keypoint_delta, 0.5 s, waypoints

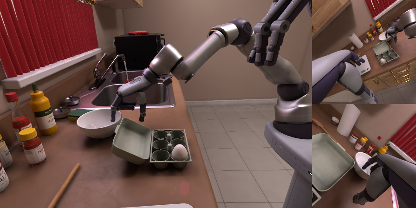R -114 291 574, -20 98 -5, -96 -20 -21, 51, tips 16 1 137, 27 101 138, 6 37 99, -11 30 88. L 233 56 328, 0 100 0, 99 0 13, 106, tips 17 12 136, 28 -115 137, 6 -116 138, -18 -116 134. Camera 349, -2 39 92, 100 5 0

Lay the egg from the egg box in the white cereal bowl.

R514500498495499498504501500t500501500i500500500m500500500r500500500 L500500500
